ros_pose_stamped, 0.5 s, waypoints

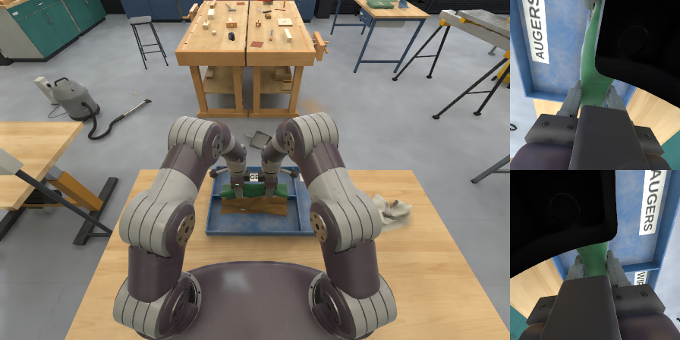R 473 -58 956, 1 0 -100, 100 1 1, 42. L 472 65 957, -1 0 -100, -100 -1 1, 46. Base. Head 0 52. Camera 19 0 1675, 61 0 -79, 0 -100 0
right_pose: {position: {x: 0.4730, y: -0.0580, z: 0.9563}, orientation: {x: 0.703, y: 0.712, z: 0.004, w: 0.003}}
right_gripper: {position: 0.0420}
left_pose: {position: {x: 0.4724, y: 0.0654, z: 0.9570}, orientation: {x: 0.710, y: -0.705, z: -0.003, w: 0.003}}
left_gripper: {position: 0.0463}
base: {forward: 0.0000, left: 0.0000, turn_left: 0.000}
head: {pan: 0.000, tilt: 0.909}

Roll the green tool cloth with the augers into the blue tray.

right_pose: {position: {x: 0.4732, y: -0.0579, z: 0.9563}, orientation: {x: 0.703, y: 0.711, z: 0.004, w: 0.002}}
right_gripper: {position: 0.0331}
left_pose: {position: {x: 0.4727, y: 0.0653, z: 0.9571}, orientation: {x: 0.710, y: -0.705, z: -0.002, w: 0.004}}
left_gripper: {position: 0.0366}
